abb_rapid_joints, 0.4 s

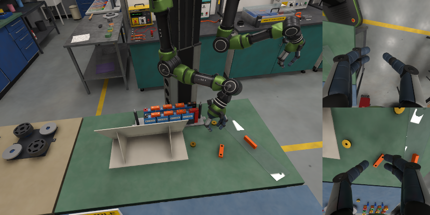R joints -25 -2 98 -37 -110 -66, 428 -130 132, 7 2 -100, 11 99 3, 34, tips 0 -26 145, 12 25 146, -12 25 146. L joints 33 -12 130 -24 -86 -146, 338 441 266, 0 0 -100, 31 95 0, 29, tips 0 24 145, 12 -22 146, -12 -22 146. Torso joints 813. Base. Camera 862 -603 859, -67 28 -69, 45 89 -7
T_ROB_R: MoveAbsJ [-24.6,-1.6,97.7,-36.6,-110.4,-66.3], vmax, fine, tool0;
T_ROB_R: g_MoveTo 33.6;
T_ROB_R: Set_thumb [0.0,-25.8,145.2];
T_ROB_R: Set_index [11.5,24.8,146.4];
T_ROB_R: Set_middle [-11.5,25.1,146.2];
T_ROB_L: MoveAbsJ [33.1,-11.6,130.2,-23.7,-85.8,-146.4], vmax, fine, tool0;
T_ROB_L: g_MoveTo 29.0;
T_ROB_L: Set_thumb [0.0,23.8,145.4];
T_ROB_L: Set_index [11.5,-22.1,146.2];
T_ROB_L: Set_middle [-11.5,-22.5,146.3];
Set_torso [812.7];
Set_base [0.0,0.0,0.0];

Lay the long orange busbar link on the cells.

T_ROB_R: MoveAbsJ [-20.8,5.0,86.8,-29.0,-111.5,-45.6], vmax, fine, tool0;
T_ROB_R: g_MoveTo 33.8;
T_ROB_R: Set_thumb [0.0,-25.4,145.4];
T_ROB_R: Set_index [11.5,24.9,146.3];
T_ROB_R: Set_middle [-11.5,24.8,146.1];
T_ROB_L: Set_index [11.5,-22.0,146.2];
T_ROB_L: Set_middle [-11.5,-22.6,146.2];
Set_base [0.0,0.1,0.0];
